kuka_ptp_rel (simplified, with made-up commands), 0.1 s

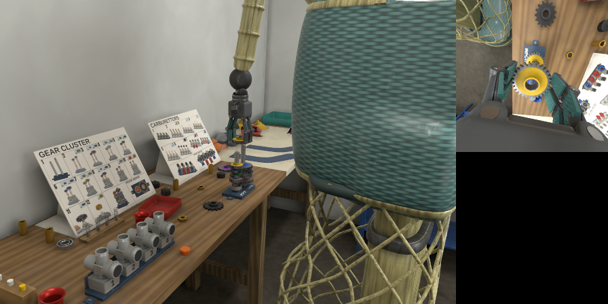R joints 141 0 8 134 -34 -9 -48, 514 -168 240, -1 -1 -100, 100 -3 -1, 65. Torso joints 831. Base. Camera -266 1046 601, 54 -79 -28, -82 -57 2

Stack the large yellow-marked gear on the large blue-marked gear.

PTP_REL {A1 -0.03, A2 0.35, A3 -0.33, A4 -0.05, A5 -0.22, A6 -0.05, A7 -0.25}
GRIP(55.0)
